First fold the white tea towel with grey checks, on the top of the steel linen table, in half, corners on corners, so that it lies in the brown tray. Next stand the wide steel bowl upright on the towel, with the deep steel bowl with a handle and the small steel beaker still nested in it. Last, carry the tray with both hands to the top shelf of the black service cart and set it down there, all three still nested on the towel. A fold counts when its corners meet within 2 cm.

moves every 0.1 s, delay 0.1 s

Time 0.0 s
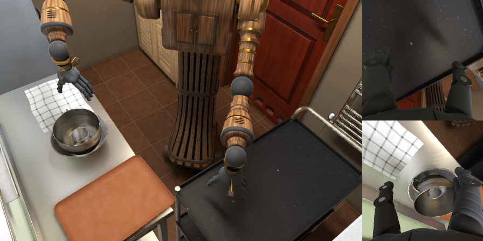C551 R381739490500600500598500481126t500425645i523574647m500574647r477574647e376640565 L549779391500600500402500519126t500576645i523426647m500426647r477426647e565719475

hold
Li500498499r500498499
Li500490495r500490495
Li500486493r500486493
Li500480489r500480489
Li500484491r500484491
Li500487491r500487491
Li500491492r500491492
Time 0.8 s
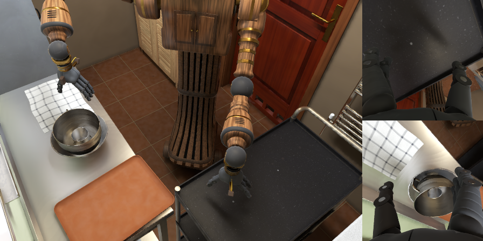C551 R381739490500600500598500481126t500425645i523574647m500574647r477574647e376640565 L549779391500600500402500519126t500576645i523405635m500426647r477405635e565719475

Li500494495r500494495
hold
Ri500503499r500503499
Ri500511495r500511495
Ri500517491r500517491
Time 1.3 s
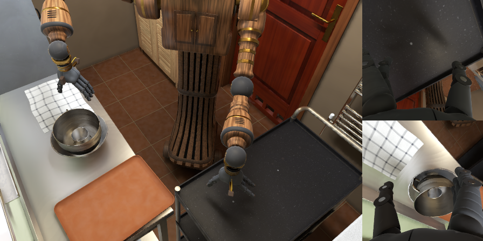C551 R381739490500600500598500481126t500425645i523574647m500574647r477574647e376640565 L549779391500600500402500519126t500576645i523397629m500426647r477397629e565719475

Ri500519489r500519489
Ri500517489r500517489
Ri500512491r500512491
Ri500509493r500509493
hold
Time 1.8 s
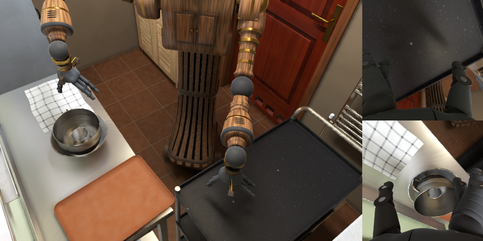C551 R381739490500600500598500481126t500424645i523597633m500574647r477597633e376640565 L549779391500600500402500519126t500576645i523397629m500426647r477397629e565719475

hold
R501500500
R503500497498502498500
R507499492495506494500
R511499486491509490500
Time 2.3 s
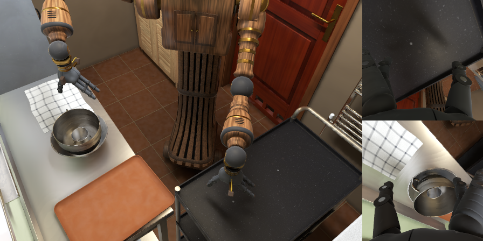C551 R381740489501600499598499480126t500424645i523603629m500574647r477603629e376640565 L549780391500600500402500519126t500576645i523397629m500426647r477397629e565719475

R514497479488513487500
R516494473485517483500
R517489466483520480500
R515483460480523477500
R511476456479526473500
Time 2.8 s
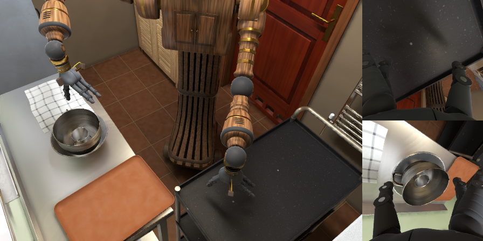C551 R390737476524593472584466459126t500424645i523603629m500574647r477603629e375648570 L549779391500600500402500519126t500576645i523397629m500426647r477397629e565719475

R504470454478529470500
R494464454478531468500 L500499501
R485461457478533465500
R474460461479534463500
R465463467481534462500
